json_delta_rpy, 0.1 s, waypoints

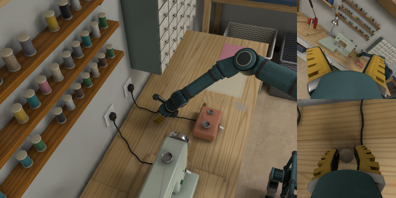R 15 -864 38, 7 -56 -82, -99 -12 0, 37. L 432 68 506, 21 -98 -7, -88 -22 41, 87. Camera 839 -479 1172, -60 -31 -74, -39 92 -7

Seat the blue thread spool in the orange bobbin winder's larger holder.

{"right": {"position": {"x": 0.0, "y": -0.9, "z": -0.1}, "rotation": {"roll": -0.1, "pitch": 0.1, "yaw": 0.6}, "grip": 0.20}, "left": {"position": {"x": -0.1, "y": 0.1, "z": 0.0}}}
